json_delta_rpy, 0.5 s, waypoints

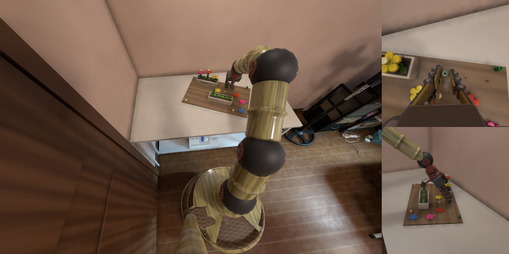R 765 -255 46, 47 -16 -87, -31 -95 0, 21. Camera 44 177 730, 50 -9 -86, -18 -98 0

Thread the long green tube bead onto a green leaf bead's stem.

{"arm": {"position": {"x": 1.0, "y": 0.4, "z": -0.1}, "grip": 0.00}}
